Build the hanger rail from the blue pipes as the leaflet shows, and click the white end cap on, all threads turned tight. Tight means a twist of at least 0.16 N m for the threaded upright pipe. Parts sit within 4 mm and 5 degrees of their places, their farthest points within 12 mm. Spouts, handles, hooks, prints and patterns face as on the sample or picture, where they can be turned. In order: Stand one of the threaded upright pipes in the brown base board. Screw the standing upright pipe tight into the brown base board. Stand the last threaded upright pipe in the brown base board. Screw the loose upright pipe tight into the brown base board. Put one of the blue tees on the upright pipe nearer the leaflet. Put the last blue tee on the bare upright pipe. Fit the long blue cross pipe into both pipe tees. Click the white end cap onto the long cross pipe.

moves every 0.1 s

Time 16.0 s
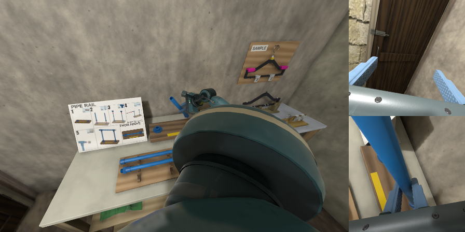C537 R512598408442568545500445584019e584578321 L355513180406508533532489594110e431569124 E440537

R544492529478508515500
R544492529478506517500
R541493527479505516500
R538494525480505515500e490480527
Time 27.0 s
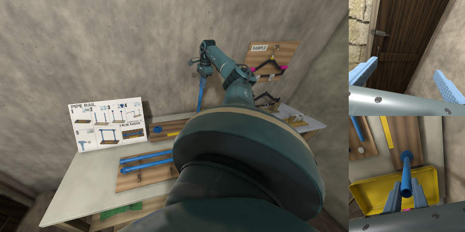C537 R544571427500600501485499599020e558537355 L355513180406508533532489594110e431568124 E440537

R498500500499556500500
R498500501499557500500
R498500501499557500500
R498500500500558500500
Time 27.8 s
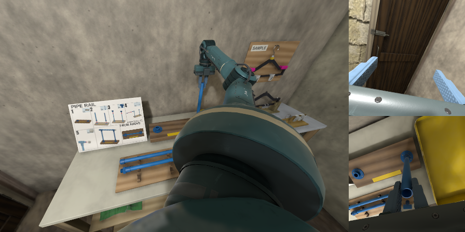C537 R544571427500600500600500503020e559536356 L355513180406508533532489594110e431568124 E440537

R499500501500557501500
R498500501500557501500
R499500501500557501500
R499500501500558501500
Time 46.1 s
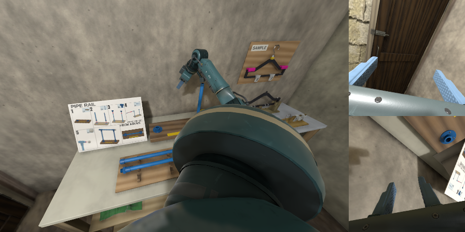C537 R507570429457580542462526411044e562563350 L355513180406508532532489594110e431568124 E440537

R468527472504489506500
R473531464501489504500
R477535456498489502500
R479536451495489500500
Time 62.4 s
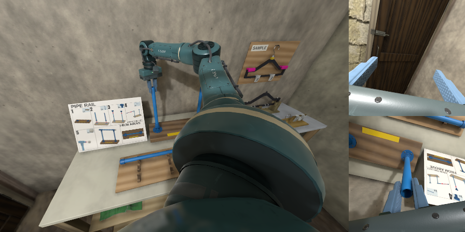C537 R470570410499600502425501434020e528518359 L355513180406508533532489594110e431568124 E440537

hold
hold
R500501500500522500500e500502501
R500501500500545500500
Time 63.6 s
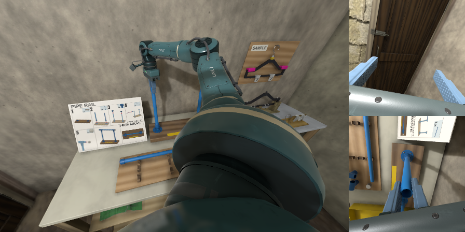C537 R470570409500600501455500589020e526516358 L355513180406508532532489594110e431568124 E440537

R500500501501555501500e501499500
R500500501501555501500
R499500501501554500500
R499500501501554500500
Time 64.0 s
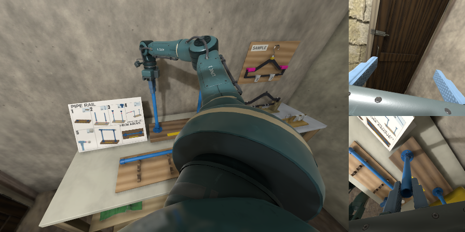C537 R470570409500600500534500594020e525515358 L355513180406508533532489594110e431568124 E440537

R500500501501555500500e502498499
R500500501501554500500
R500500501501554500500
R500500501501555500500
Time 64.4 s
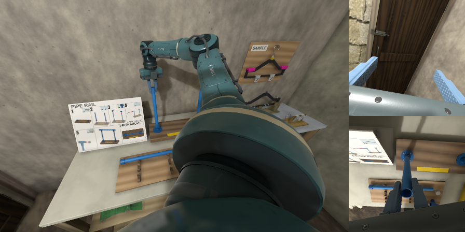C537 R470570409499600500592501540020e525514358 L355513180406508533532489594110e431569124 E440537

R500500501501555499500
R500500501501554499500e499497499
R500500501501554499500
R500500501501554499500
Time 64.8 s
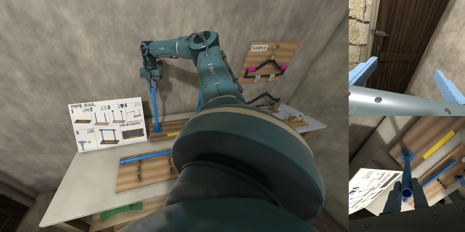C537 R470570409498600501592502462020e525512357 L355513180406508533532489594110e431569124 E440537

R500500501501554499500
R501500501500554499500
R501500501500554499500
R501500501500554499500e496496498
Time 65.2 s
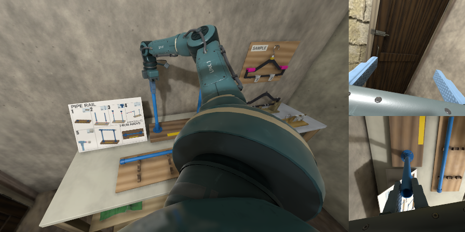C537 R470570410498600502536502407020e524509356 L355513180406508533532489594110e431569124 E440537

R501500501500554499500
R501500501500554499500
R501500501500554499500
R501500500499550499500
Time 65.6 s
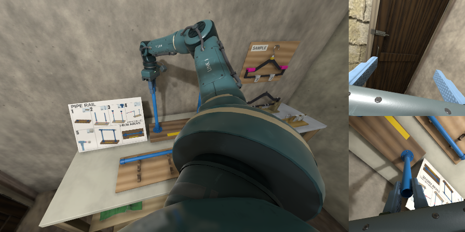C537 R470570410499600502468502405020e522506354 L355513180406508532532489594110e431568124 E440537

R501500500499533499500
hold
hold
hold
R501500500499500500510
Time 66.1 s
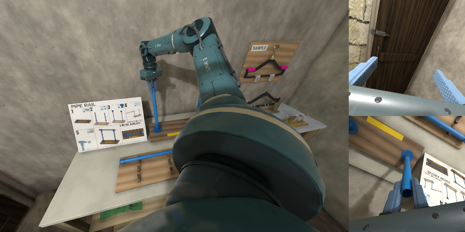C537 R470570410499600502442501419020e521505354 L355513180406508533532489594110e431568124 E440537

R501500500499500500509
hold
hold
R499500499500487499505e502504502
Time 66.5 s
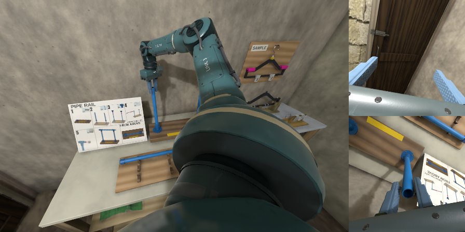C537 R470570410499600502442501419029e521505354 L355513180406508533532489594110e431568124 E440537

R499500500500466499500
R500501500500451500500
R500500500500446500500
R500500500500446500500
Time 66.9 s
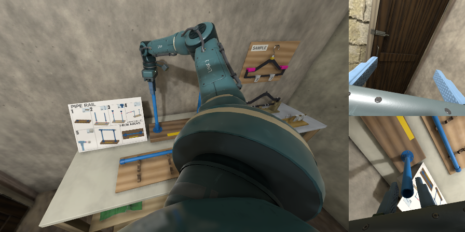C537 R470570410499600502500502400034e523508355 L355513180406508533532489594110e431568124 E440537

R500500500500445500500
R500500500500445500500
R500500500500446500500e504508504
R500500500500445500500
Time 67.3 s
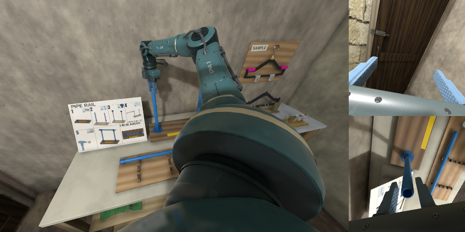C537 R470570410499600501573502432034e524510356 L355513180406508533532489594110e431568124 E440537

R500500500500446500500
R500500500500445500500
R500500500500445500500
R500500500500445500500
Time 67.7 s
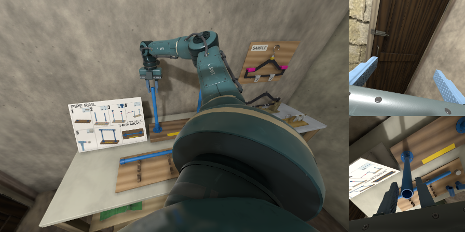C537 R470570410499600501600501495034e525512357 L355513180406508533532489594110e431569124 E440537

R500500500500445500500e502506502
R500500500500446500500
R500500500500446500500
R500500500500445500500
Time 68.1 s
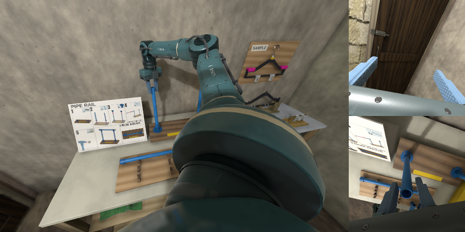C537 R470570410499600501565500576034e525514358 L355513180406508533532489594110e431568124 E440537

R500500500500446500500
R500500501501446500500e502505502
R500500500500446500500
R500500500500445499500
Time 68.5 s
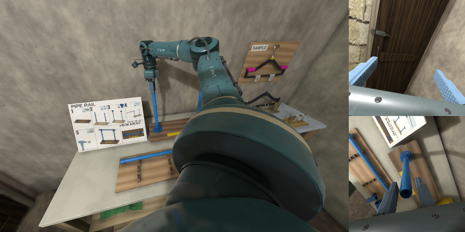C537 R470570410499600501500499600034e526516358 L355513180406508533532489594110e431568124 E440537

R500500500500445500500
R500500500500446500500
R501500500500446500500e503505502
R500499500500445499500
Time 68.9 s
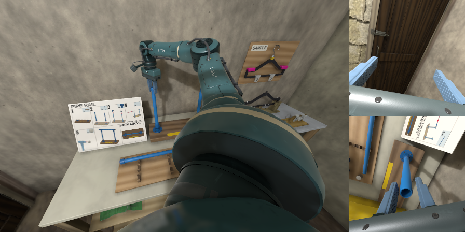C537 R470570410500600502421499562034e527517359 L355513180406508533532489594110e431568124 E440537

R500500500500445499500
R499500500500445500500
R500500500500445500500
R500500500500446500500e501504502
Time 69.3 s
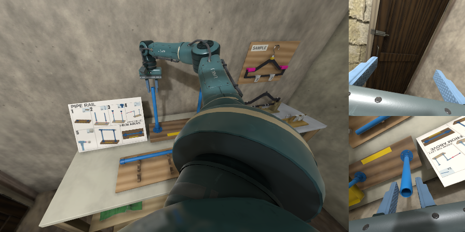C537 R470570410499600502401500485034e527517359 L355513180406508533532489594110e431568124 E440537

R500500500500446499500
R500500501500458499466
R500500500500479500500
R500500500500494500500
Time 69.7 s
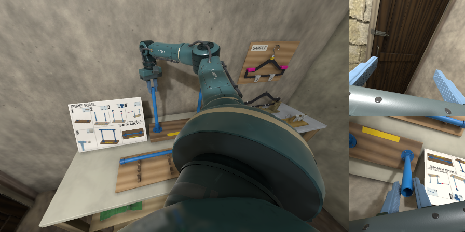C537 R470570410499600502426501433021e528519359 L355513180406508533532489594110e431568124 E440537

hold
hold
hold
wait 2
R501500500500523500500
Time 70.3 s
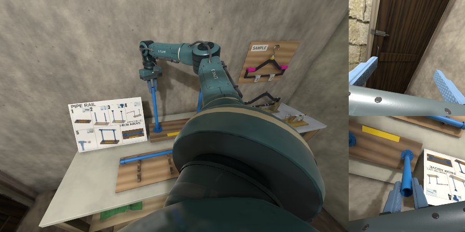C537 R470570410499600502424501435020e528519359 L355513180406508533532489594110e431568124 E440537

R501500500500545500500e499499500
R500500500500553500500
R500500500500555500500
R500500500500555501500e499498500
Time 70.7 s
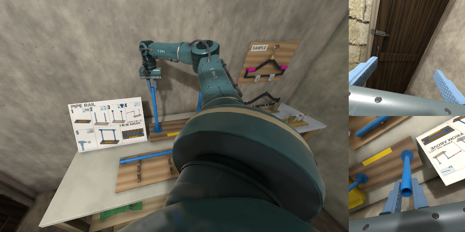C537 R470570410500600502400500499020e527517359 L355513180406508533532489594110e431568124 E440537

R500500500500554501500
R499500500500554501500
R499500500500554501500e500499500
R499500500501554501500
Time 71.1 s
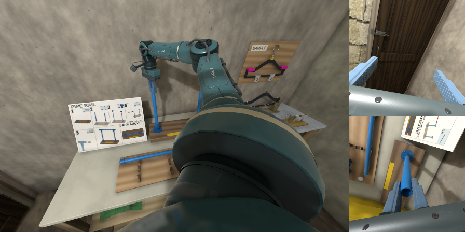C537 R470570410501600501437500578020e526517359 L355513180406508533532489594110e431569124 E440537

R499500500501554501500
R499500501501555501500
R499500501501554501500
R499500501501555501500e501498499
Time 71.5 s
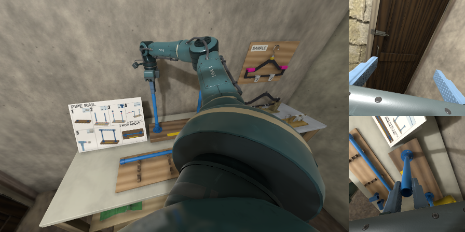C537 R470570410500600500503500600020e526515358 L355513180406508533532489594110e431569124 E440537

R498500501501555500500
R498500502501555500500
R499500502501555500500e500497499
R499500502501555500500
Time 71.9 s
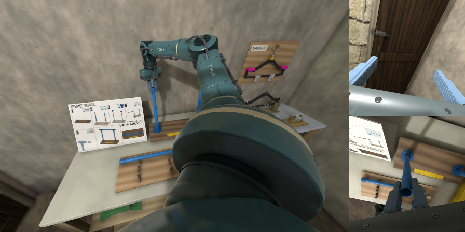C537 R470570409499600500581501558020e525514358 L355513180406508532532489594110e431568124 E440537

R499500502502555500500
R499500502501554500500
R499500503501555500500e499497499
R500500503501555499500
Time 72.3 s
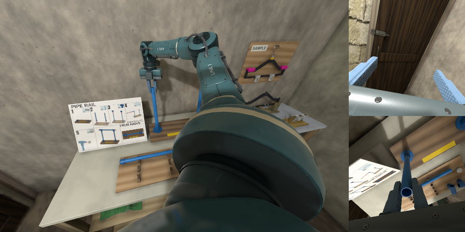C537 R470570410498600500598501482020e525512357 L355513180406508533532489594110e431569124 E440537

R500500502501554499500
R500500502501555499500
R501500502501554499500
R501500502501554499500e498496498
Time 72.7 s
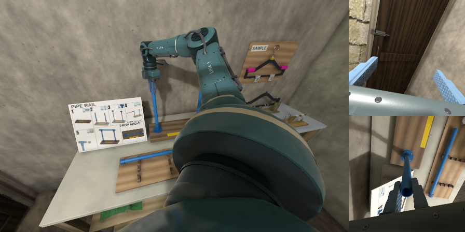C537 R470570410498600501555502416020e524510356 L355513180406508533532489594110e431569124 E440537

R501500502500554499500
R501500502500554499500
R501500502500555499500
R501500501500555499500
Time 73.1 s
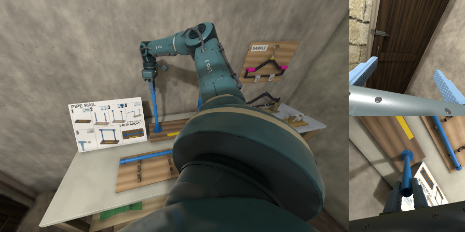C537 R470570410498600502478502403020e523508355 L355513180406508532532489594110e431569124 E440537

R501500501500552499500e495496498
R501500501500532499500
R501500501500511499500
hold
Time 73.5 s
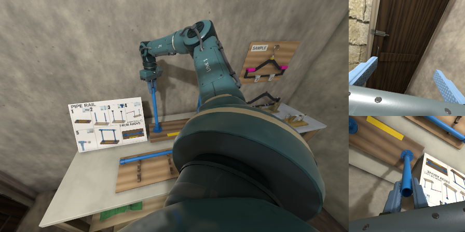C537 R470570410499600502442501418020e522506354 L355513180406508533532489594110e431569124 E440537

hold
R501500501500500499510
R501500501500500499509
hold
hold
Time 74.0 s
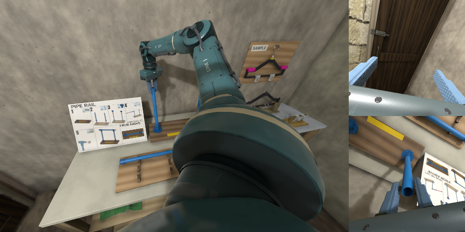C537 R470570410499600502442502419029e521506354 L355513180406508533532489594110e431569124 E440537

R500500499499488500505
R500500499499466500500
R500500500500451500500
R500500500500446500500
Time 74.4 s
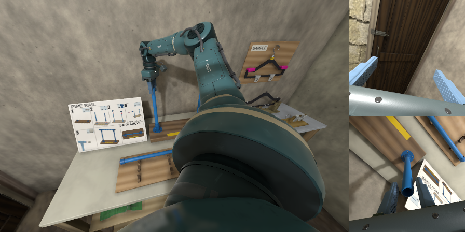C537 R470570410499600502480502402034e522508355 L355513180406508533532489594110e431569124 E440537

R500500500500446500500
R500500500500446500500
R500500500500446500500e505508503
R500500500500446500500
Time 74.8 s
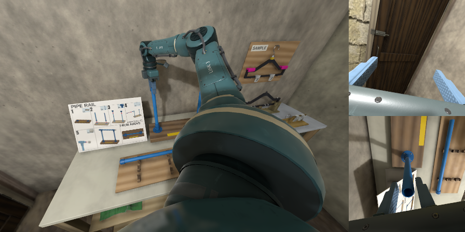C537 R470570410499600501557502418034e524510356 L355513180406508533532489594110e431569124 E440537

R500500500500446500500
R500499500500445500500
R500500500500445500500
R500500500500446500500
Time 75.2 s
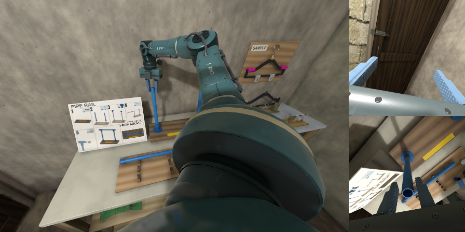C537 R470570410499600501599501484034e524512357 L355513180406508532532489594110e431568124 E440537

R500500500500446500500
R500500500500446500500e502506503
R500500500500446500500
R500500501500445500500
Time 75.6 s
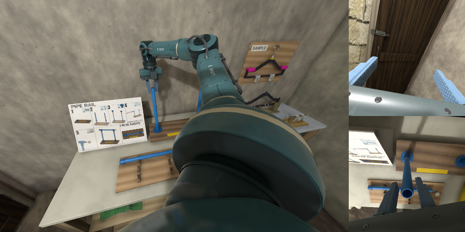C537 R470570410499600501580500560034e525514358 L355513180406508533532489594110e431569124 E440537

R500500500500446500500
R500500500500446500500
R500500500500446500500e502506502
R500500500500446500500
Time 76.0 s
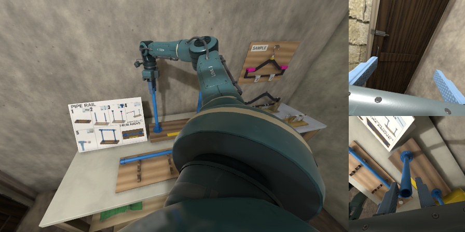C537 R470570410499600501512499599034e526515358 L355513180406508533532489594110e431569124 E440537

R501500500500446499500
R500499500500446500500
R500500500500446500500
R500500501500446500500
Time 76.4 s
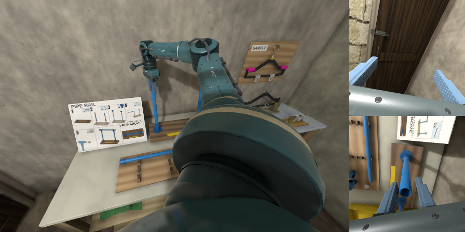C537 R470570410500600501437499578034e526516359 L355513180406508533532489594110e431569124 E440537

R500500500500446500500e501505502
R500500500500446500500
R500500500500446499500
R500500500500445499500
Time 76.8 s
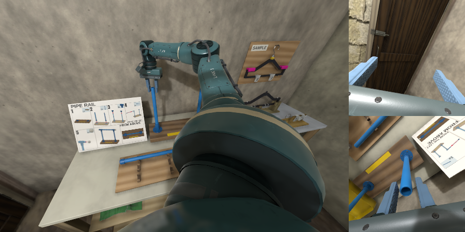C537 R470570410500600502400500509034e527517359 L355513180406508533532489594110e431568124 E440537

R500500500500446500500
R500500500500446500500e502505502
R500500500500458500466
R500501500500480500500
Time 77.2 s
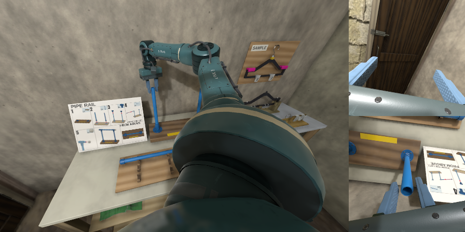C537 R470570410499600502420500440031e527519359 L355513180406508533532489594110e431568124 E440537

hold
hold
hold
hold
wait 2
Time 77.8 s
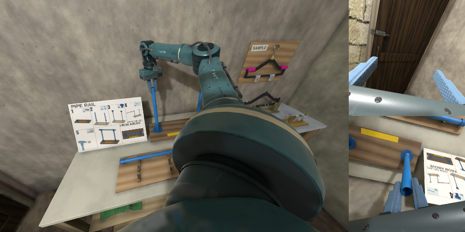C537 R470570410499600502423500436020e527519359 L355513180406508533532489594110e431568124 E440537

R501499501500519499506
R501499501500539500500
R501499500500551500500
R500499500500557500500e498498500
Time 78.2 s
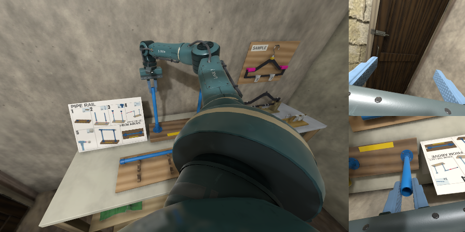C537 R470570410499600502402500478020e527518359 L355513180406508533532489594110e431568124 E440537

R500499500500557500506
R500499500500557500500
R499499500500559500500
R499499500500558500500e498498499
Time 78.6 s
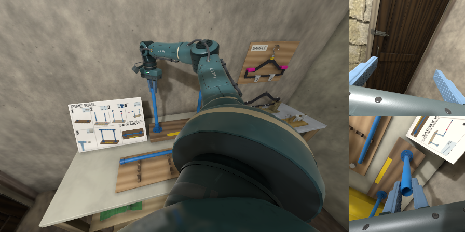C537 R470570410500600501419499559020e526517359 L355513180406508533532489594110e431569124 E440537

R499499500500558501500
R498499501501558501500
R498499501501558501500
R498499501501558501500e499498500
